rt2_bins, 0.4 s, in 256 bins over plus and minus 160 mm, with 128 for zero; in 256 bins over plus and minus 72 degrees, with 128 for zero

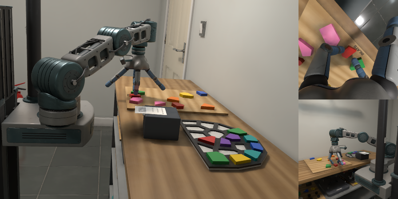R 353 248 50, 0 0 -100, 4 100 0, 36, tips 0 -27 158, 124 0 138, 0 27 158, -124 0 138. Base. Camera 187 -1038 359, 17 95 -26, 98 -15 9

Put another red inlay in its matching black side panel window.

0 128 128 121 128 128 128 199 128 128 128 128 128 128 128 128 128 128 128 128 128 128 128
